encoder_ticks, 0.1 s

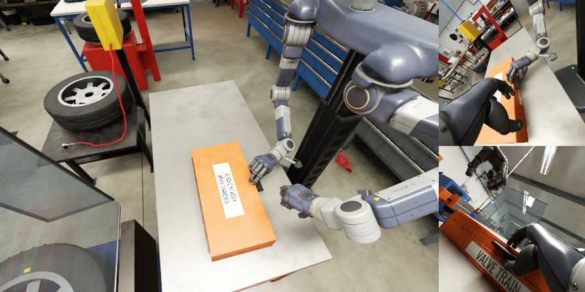R joints -67 4 -6 67 -114 -49 121, 366 193 78, 73 41 -54, 47 27 84, 30, tips 15 24 125, 24 69 125, 7 70 126, -10 40 66, -22 39 60. L joints 100 92 -110 98 -47 67 87, 312 366 194, 1 -6 -100, -26 96 -6, 54, tips 14 -12 124, 24 -82 125, 7 -81 125, -10 -40 66, -21 -39 60. Torso joints 678. Base. Camera 605 559 817, -15 -62 -77, -97 25 -1
1290,2091,1975,2805,753,1489,3419,30,15,24,125,24,69,125,7,70,126,-10,40,66,-22,39,60,3181,3096,799,3164,1511,2806,3034,54,14,-12,124,24,-82,125,7,-81,125,-10,-40,66,-21,-39,60,678,0,0,2048

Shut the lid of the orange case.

1292,2090,1977,2808,765,1500,3408,15,15,25,125,24,65,124,7,64,124,-10,40,66,-21,39,60,3180,3096,799,3163,1512,2807,3034,55,15,-12,124,24,-82,125,7,-81,125,-10,-40,65,-21,-39,60,678,0,0,2048
